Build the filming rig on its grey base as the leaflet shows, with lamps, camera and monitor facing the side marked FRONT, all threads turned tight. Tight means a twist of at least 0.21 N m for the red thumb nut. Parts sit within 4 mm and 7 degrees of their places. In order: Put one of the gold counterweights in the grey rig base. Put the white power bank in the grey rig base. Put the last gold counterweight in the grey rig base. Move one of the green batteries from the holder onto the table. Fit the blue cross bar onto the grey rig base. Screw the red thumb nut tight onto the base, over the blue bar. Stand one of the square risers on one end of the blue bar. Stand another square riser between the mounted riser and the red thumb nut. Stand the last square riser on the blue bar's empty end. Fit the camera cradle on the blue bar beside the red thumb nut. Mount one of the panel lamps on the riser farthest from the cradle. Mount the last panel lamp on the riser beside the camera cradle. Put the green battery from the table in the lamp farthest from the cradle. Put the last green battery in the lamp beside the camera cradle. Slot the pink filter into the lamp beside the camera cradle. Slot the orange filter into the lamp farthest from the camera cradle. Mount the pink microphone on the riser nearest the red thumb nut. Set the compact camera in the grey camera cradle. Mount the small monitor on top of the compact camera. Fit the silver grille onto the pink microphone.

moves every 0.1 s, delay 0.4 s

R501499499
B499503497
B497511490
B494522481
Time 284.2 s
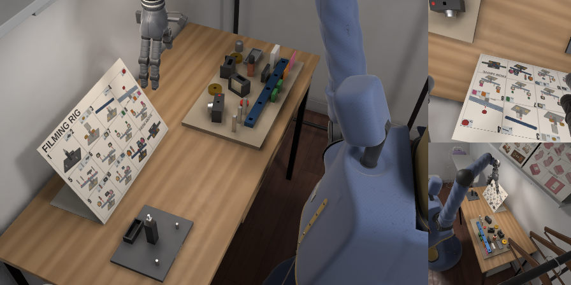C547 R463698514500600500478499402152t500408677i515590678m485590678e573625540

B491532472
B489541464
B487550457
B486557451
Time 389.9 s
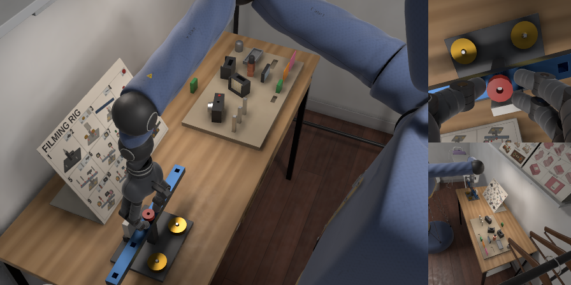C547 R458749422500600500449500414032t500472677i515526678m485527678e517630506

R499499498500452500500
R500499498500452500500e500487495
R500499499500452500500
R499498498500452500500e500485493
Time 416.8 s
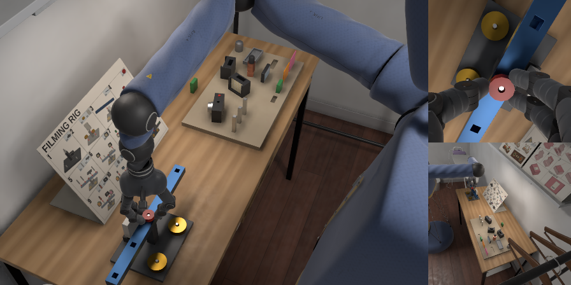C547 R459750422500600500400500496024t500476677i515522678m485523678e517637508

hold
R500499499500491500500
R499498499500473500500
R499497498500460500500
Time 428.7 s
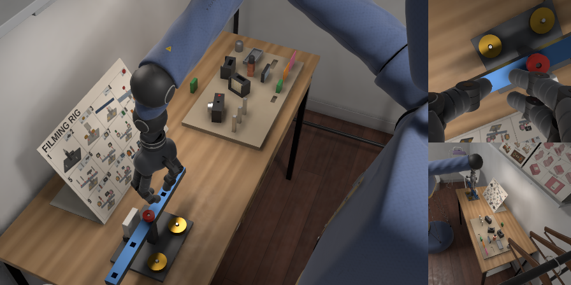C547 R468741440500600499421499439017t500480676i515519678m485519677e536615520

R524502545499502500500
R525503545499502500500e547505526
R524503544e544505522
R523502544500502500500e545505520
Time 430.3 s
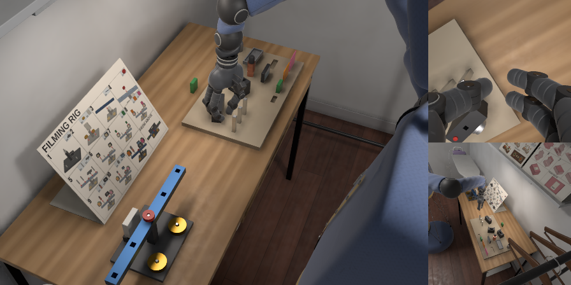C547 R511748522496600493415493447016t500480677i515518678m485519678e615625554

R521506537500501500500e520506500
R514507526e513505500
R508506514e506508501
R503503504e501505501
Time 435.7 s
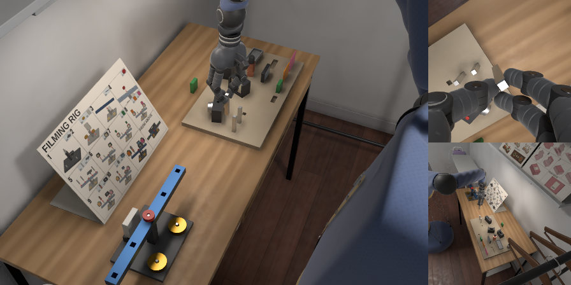C547 R507730513497600492414493449000t500488676i515514679m485504675e610615551

R476496450e459497489
R476496451e459497487
R476495451
R476495450500499500500
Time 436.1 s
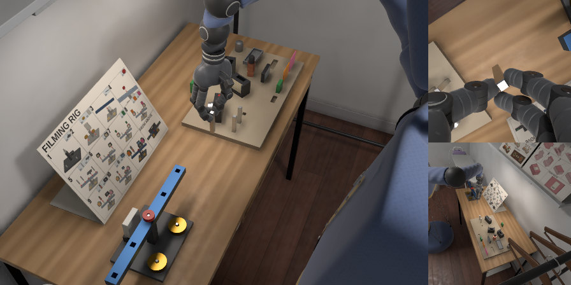C547 R496729491496600492415493448000t500488676i515514679m485504675e591612547

R476496450e457498481
R475496450e459498480
R475495451e460499479
R476496451e459500476
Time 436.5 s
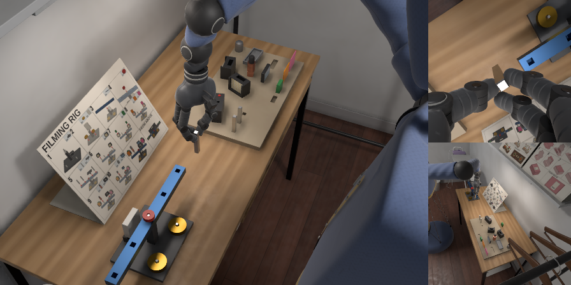C547 R485727470497600492415493448000t500488676i515514679m485504675e570609539

R476496451499499501500e461500474
R476496450e462500472
R475496450e462500470
R475496450
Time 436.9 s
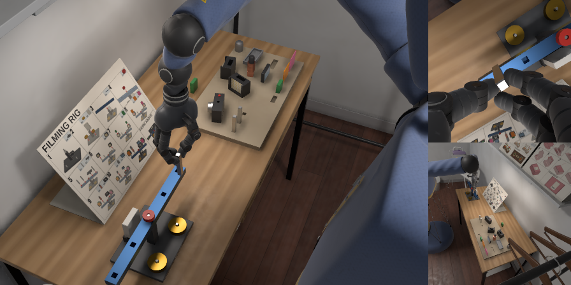C547 R474726448497600492415493448000t500488676i515514679m485504675e551608528

R475496450
R476496450
R476495450500499501500e467500463
R476496451e469498461
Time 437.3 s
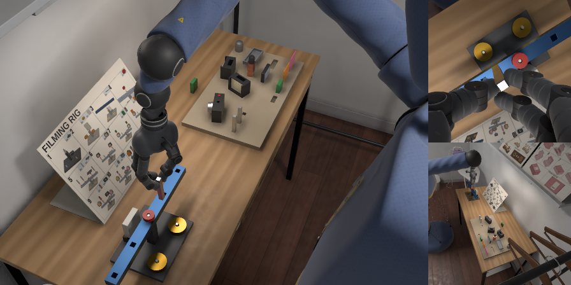C547 R463724427497600491415493447000t500488676i515514679m485504675e533607513

R476498451e470502461
R476501451e470506460
R477509455e472511462
R481516461
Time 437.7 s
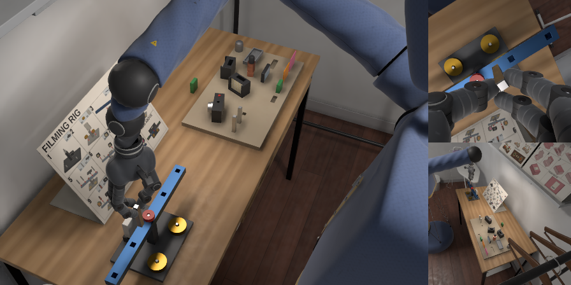C547 R451723403497600491416493446000t500488676i515514679m485504675e517606496

R488518476
R495515490i500487495
R501509498
hold
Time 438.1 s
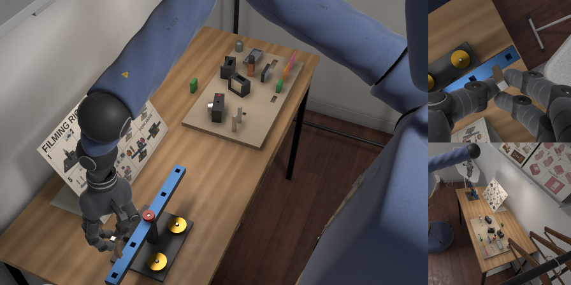C547 R442727386497600491416493446000t500488676i515514679m485504675e505610479

hold
hold
R500499499
hold
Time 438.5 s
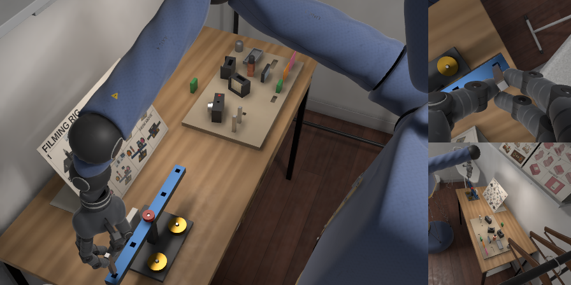C547 R441732383496600491416492446000t500488676i515514679m485504675e503614477

hold
R501500500
hold
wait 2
R501500498
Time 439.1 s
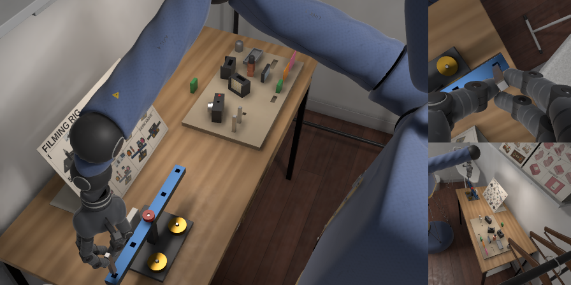C547 R441732383496600491416492446000t500488676i515514679m485504675e503614477

R501502498498501502500
R501504499
R502505500
R501505499
R500504499
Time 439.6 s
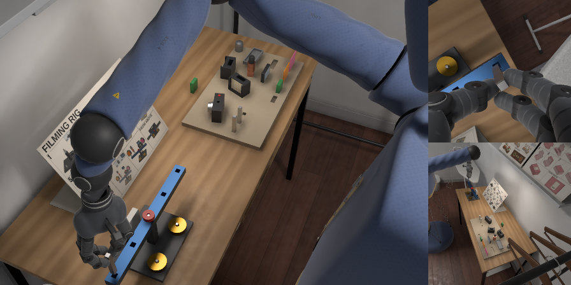C547 R441733383494599490416490447000t500488676i515514679m485504675e503615478

R500504499t500506498i500486494
R501504499
R501504499500499500500
R501504499500498500500
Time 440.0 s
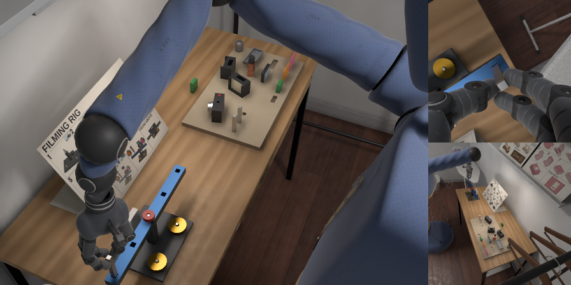C547 R441735383494599489416489447000t500488676i515514679m485504675e503617479

R500505499e499502500
R500505499500498500500
R501504499
R501504499
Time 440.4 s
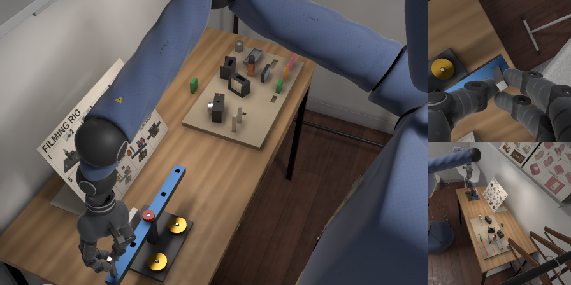C547 R441737383494599489416490446000t500488677i515513679m485504675e502618479

R501503499
R501499499
hold
hold
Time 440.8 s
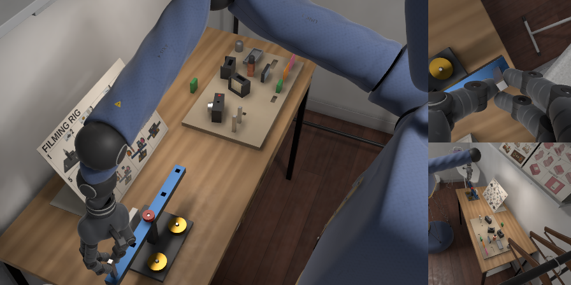C547 R441740383495599489417490445000t500488677i515513678m485504675e502619479

hold
hold
hold
Ri500488495
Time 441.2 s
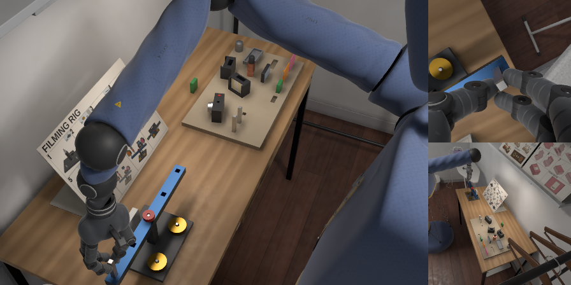C547 R441739383495599489417490445000t500487677i515513678m485504675e502619479

Rt500503499i500494498
Rt500499500i500501500
Rt500498500i500502500m500502500
Rt500497500i500502500m500504500
Rt500496500i500503500m500505501
Rt500495499i500504499m500508501
Rt500497500m500508502
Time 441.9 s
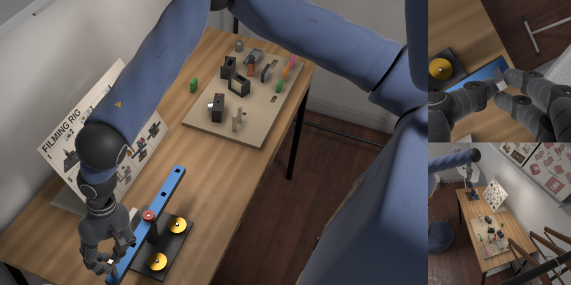C547 R441739383495599489417490445001t500486677i515515679m485504675e502619479

Ri500501500m500508502
hold
hold
Ri500499500
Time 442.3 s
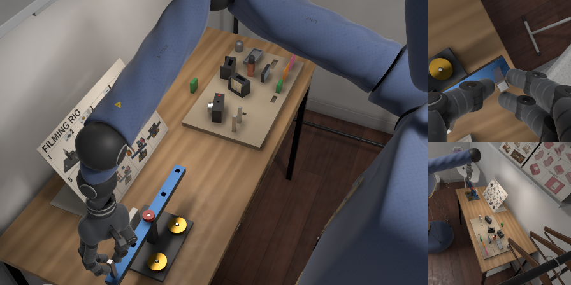C547 R441740383495599489417490445011t500481676i515518678m485512676e502619479

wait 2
R500492499
R501484500t500499500i500501500m500502501
R505473506
R509467515m500502500
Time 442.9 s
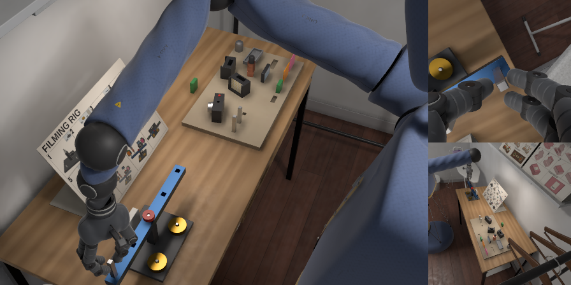C547 R441739383495599489417490445014t500481677i515518678m485516678e502619479

R515475529e522483528
R522489541e527490537
R524498546e529498542
R525504546e529502541
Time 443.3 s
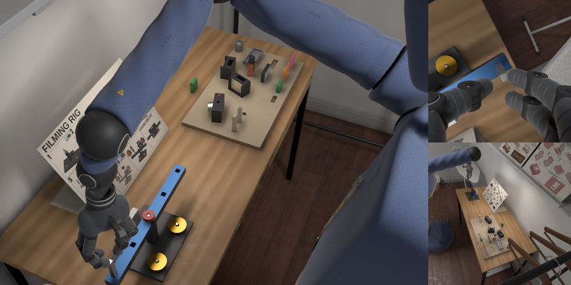C547 R443729387494599489417489445016t500480677i515518678m485518679e506613483

R525506544e529503538
R524507544501501499500e530504537
R523507544e531505535
R523507544e532505534
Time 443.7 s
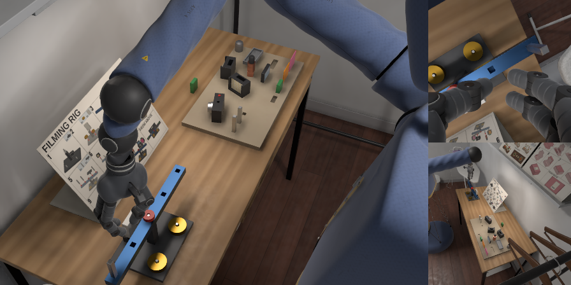C547 R453727406494599489417489445016t500480677i515519678m485519678e519610500

R524507544e534505533
R524506544501501499500e535504531
R524506544e537505530
R524506544e538505529
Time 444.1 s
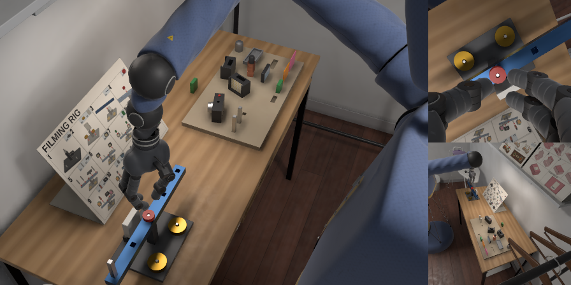C547 R463731427494599489417489445016t500480677i515519678m485519678e533612516

R523507545e539505527
R523507544501501499500e539505525
R524507544e540507524
R524506544e542506523
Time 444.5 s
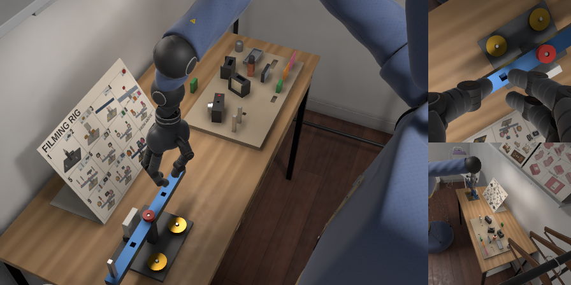C547 R475735450494599490416490446016t500480677i515519678m485519678e550613530

R524506544e542508521
R523507544501501499500e541508519
R523507544e541508517
R523506544e541507515
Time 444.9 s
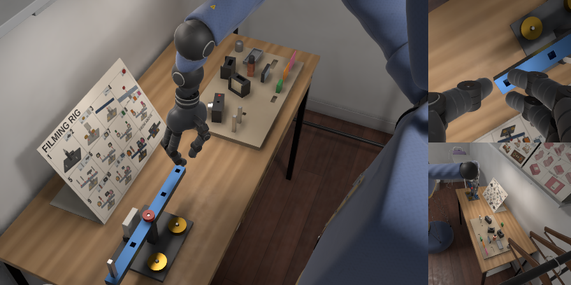C547 R486738470495599490416490447016t500480677i515519678m485519678e568616540

R523506544e541507513
R524506545501501499500e541508512
R524506544e539509510
R523506545e539508509
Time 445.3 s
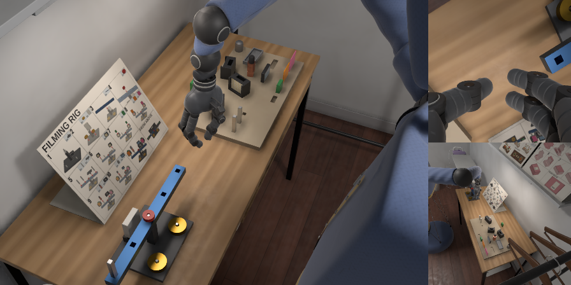C547 R495741488495599490415491447016t500480677i515519678m485519678e587619548

R523506544501501500500e537508507
R524506544e535507505
R524507544
R523508544
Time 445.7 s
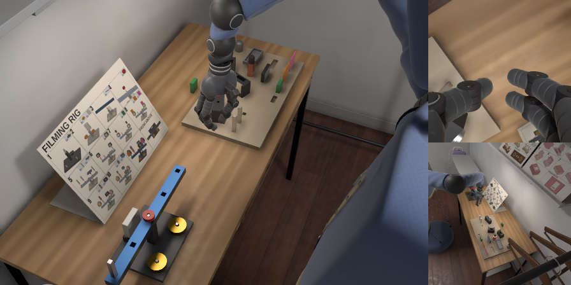C547 R505745509496599490415491448016t500480677i515519678m485519678e605622552

R522508542
R520509537e521507501
R514509525
R507507514
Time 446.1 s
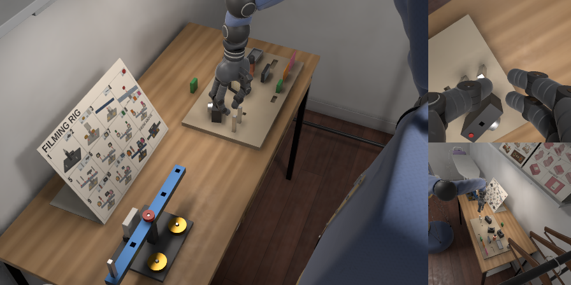C547 R516748529495599490415491449016t500480677i515519678m485519678e620626554

R503504505
hold
hold
hold
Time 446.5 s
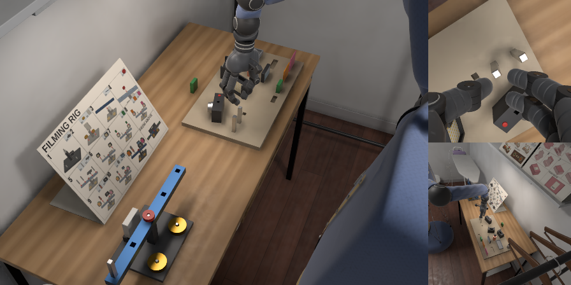C547 R523753542496599491415491449016t500480677i515519678m485519678e628628555

hold
hold
R500498498
hold
hold
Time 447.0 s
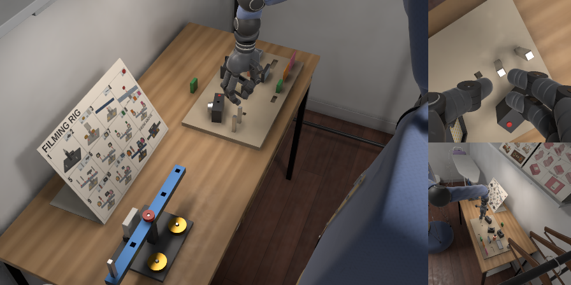C547 R523753542496600491415492449016t500480677i515519678m485519678e628628555

hold
R500503498501501499500
R499509497
R499517497
R499522497
R500519497
R500511497
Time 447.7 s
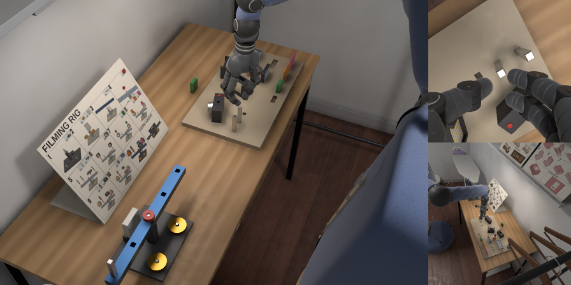C547 R522756541497600492414493450016t500480677i515519678m485519678e626629555

R500504498
hold
hold
Rt500505500i500495500m500496500
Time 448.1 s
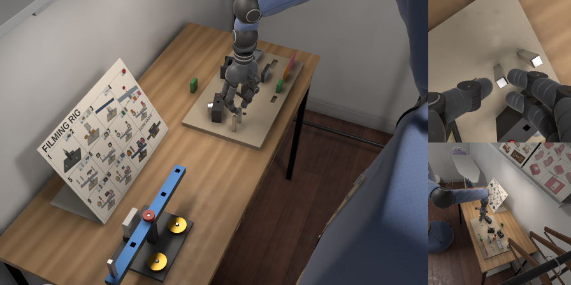C547 R522764541497600492414493449016t500480677i515519678m485519678e624633556

Rt500506500i500494500m500495500
Rt500506500m500495500
Rt500506500i500494500m500495500
Rt500501499i500499499m500495500
Rt500500499i500499499m500495500
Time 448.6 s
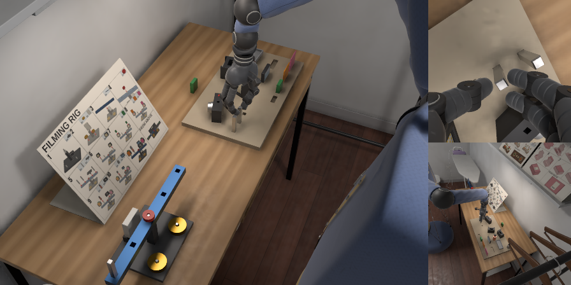C547 R522764541497600492414493449012t500482677i515517678m485517678e624634556

Rm500495500
Rt500506499i500495499m500499499
Rt500510497i500492498m500497498
Rt500512496i500490497m500496497
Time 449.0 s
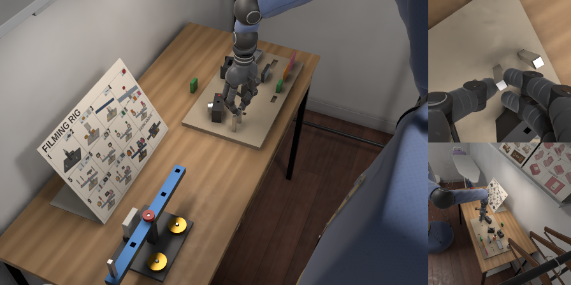C547 R522764541497600492414493449004t500485677i515514679m485510678e624634556

Ri500489496
Ri500488495
hold
hold
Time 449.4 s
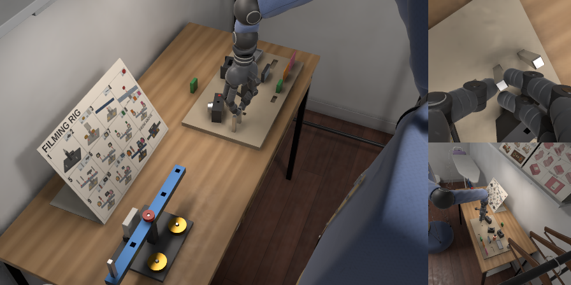C547 R522764541497600492414493449000t500489676i515514679m485507676e624634556

R500493498e502496500
R500488498e501494499
R500481498e504493499
R500474498e505491498
R499463497e506485497
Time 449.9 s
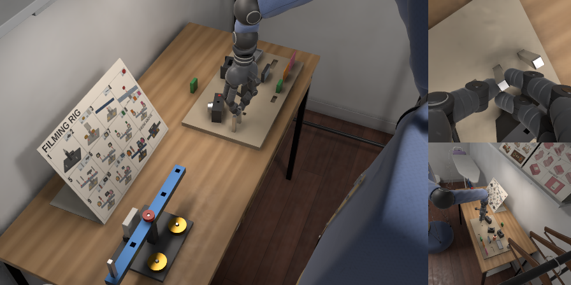C547 R522763541496600492414493449000t500489676i515514679m485505675e624633556

R497455494e505482496
R492452485e499481496
R488456475e490479495
R482465467e483481496
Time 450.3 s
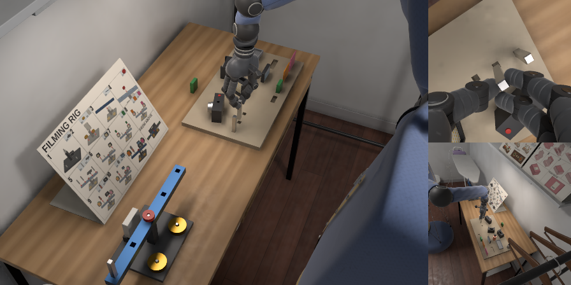C547 R522752540496600492414493449000t500489676i515514679m485505675e627628555

R478476459e474486496
R476486455e468489496
R477492453
R476494453499499500500
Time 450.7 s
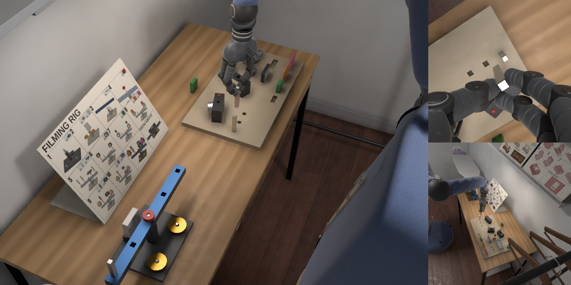C547 R516733529496600492414493450000t500489676i515514679m485505675e624618553

R476495453e465496495
R476495453e464494493
R476495452e462496492
R476495453e461497490
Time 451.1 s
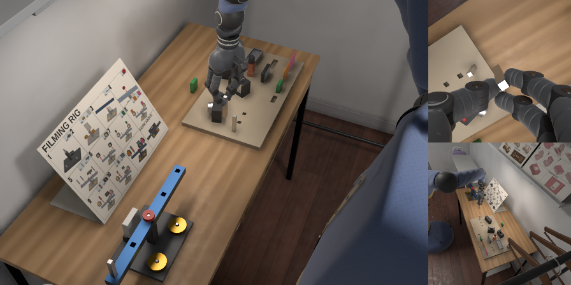C547 R506730511497600492414493449000t500489676i515514679m485505675e608614551

R476496453500499500500e461496489
R476495453e461497488
R476495453e460498486
R476495453499499501500e461499484
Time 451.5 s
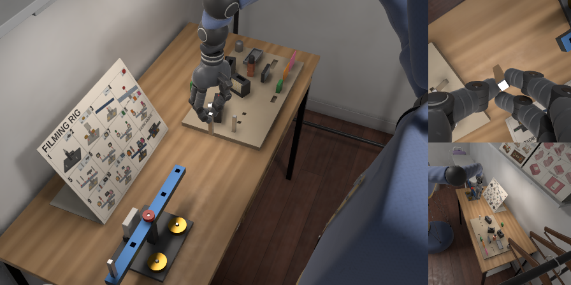C547 R494728488497600492414493449000t500489676i515514679m485505675e589610546

R477496453e462499483
R476495453e461499481
R476495453e460500478
R476495453e462499477
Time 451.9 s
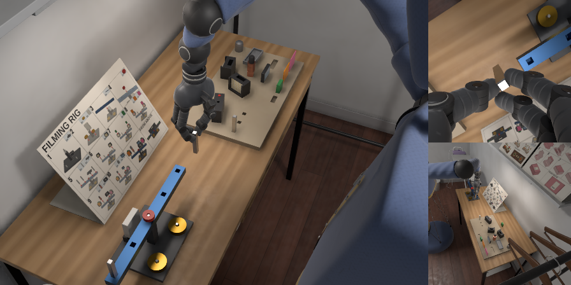C547 R483727468497600492415493447000t500489676i515514679m485505675e570608538

R476495453e462500475
R476495453500499500500e462501474
R476496453e463501472
R476496453e465501471
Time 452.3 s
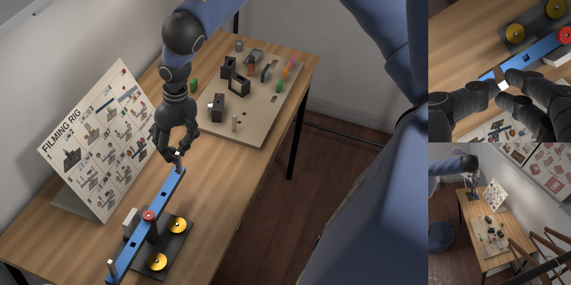C547 R474726450497600492415493447000t500489676i515514679m485505675e551606528

R476496453499499501500e467502471
R476498453e467503469
R476501454e467505467
R478509458e469511470
